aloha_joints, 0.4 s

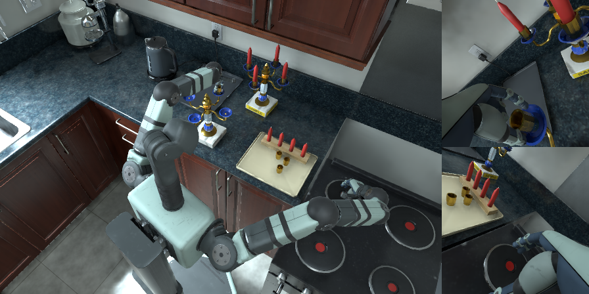R joints 130 29 -21 65 -51 -38 -16, 580 -365 150, -12 23 -97, 90 44 0, 74, tips 12 -4 104, 20 83 105, 5 83 105, -8 34 55. L joints 141 9 4 72 34 -31 6, 634 350 243, -1 1 -100, -77 -63 0, 11, tips -3 -22 105, 28 -54 106, 5 -37 59, -8 -35 52. Torso joints 767. Base. Camera -175 -429 1212, 45 43 -78, 68 -74 -1
[2.467, 0.152, 0.061, 1.257, 0.600, -0.541, 0.103, 0.14, -0.003, -0.022, 0.105, 0.028, -0.054, 0.106, 0.005, -0.037, 0.059, -0.008, -0.035, 0.052, 2.270, 0.503, -0.369, 1.139, -0.890, -0.658, -0.283, 0.92, 0.012, -0.004, 0.104, 0.020, 0.083, 0.105, 0.005, 0.083, 0.105, -0.008, 0.034, 0.055, 0.767, 0.000, 0.000, 0.000]

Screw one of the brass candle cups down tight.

[2.467, 0.152, 0.062, 1.257, 0.599, -0.541, 0.102, 0.22, 0.014, -0.019, 0.104, 0.012, -0.057, 0.105, 0.005, -0.037, 0.059, -0.008, -0.035, 0.051, 2.270, 0.503, -0.370, 1.139, -0.889, -0.658, -0.283, 0.92, 0.012, -0.005, 0.105, 0.020, 0.082, 0.105, 0.005, 0.083, 0.105, -0.008, 0.034, 0.055, 0.767, 0.000, 0.000, 0.000]
